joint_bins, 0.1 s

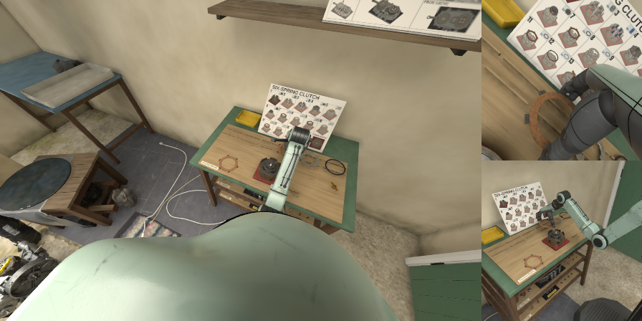R joints -1 23 98 1 -84 -7, 687 26 85, 3 -5 -100, 99 13 3, 115, tips 19 -10 148, 31 125 149, 8 122 150, -13 50 71. Torso joints 611. Base. Camera 59 20 767, 53 25 -81, 43 -90 0

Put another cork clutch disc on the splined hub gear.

128 123 143 134 118 121 231 128 128 128 128 128 128 128 128 128 128 128 128 128 128 128 128
